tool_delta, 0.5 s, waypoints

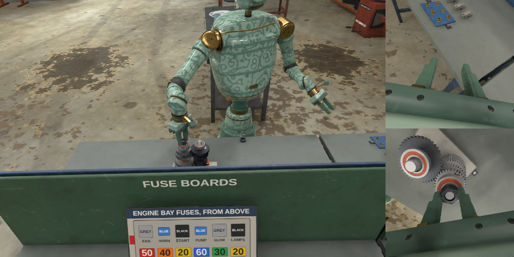R -84 787 964, 2 100 1, -61 2 -79, 29. L 738 891 1314, 61 57 -55, -66 -2 -75, 45. Base. Camera 1018, -3 60 80, 100 5 0

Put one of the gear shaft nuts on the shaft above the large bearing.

R499500502500500601471 L500500500 B500500500
